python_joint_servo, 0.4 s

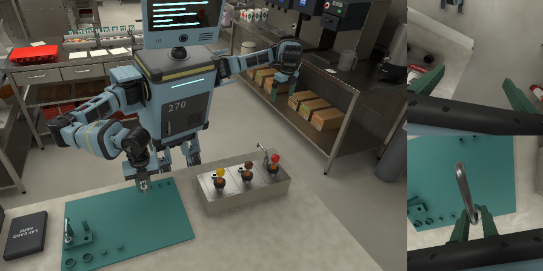R joints 100 65 -79 104 91 -99 53, 441 -370 188, 0 0 -100, 22 97 0, 22. L joints 133 75 -96 117 -71 108 -135, 342 383 297, 0 0 -100, 0 100 0, 110. Torso joints 502. Base. Camera 1089 -547 906, -67 44 -60, 54 84 2
right.servo_j([1.749, 1.128, -1.385, 1.822, 1.597, -1.733, 0.921])
right.gripper.move(0.022)
left.servo_j([2.319, 1.315, -1.670, 2.049, -1.239, 1.887, -2.360])
left.gripper.move(0.110)
torso.move(0.502)
base.move(0.000, 0.000, 0.000)

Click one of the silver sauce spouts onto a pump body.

right.servo_j([1.823, 0.907, -1.396, 1.818, 1.648, -1.768, 1.147])
right.gripper.move(0.000)
left.servo_j([2.324, 1.316, -1.667, 2.050, -1.236, 1.890, -2.358])
torso.move(0.500)
